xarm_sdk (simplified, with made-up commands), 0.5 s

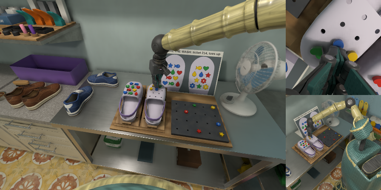R 700 194 172, 8 7 -99, -62 78 0, 0. Base. Camera 128 32 614, 68 29 -67, 39 -92 0
arm.set_servo_cartesian([700.5, 193.8, 171.7, 179.9, 6.2, -141.5])
arm.set_gripper_position(0)
base.move(0.0, 0.0, 0.0)

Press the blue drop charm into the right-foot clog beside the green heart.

arm.set_servo_cartesian([700.8, 192.9, 159.2, 180.0, 6.1, -141.5])
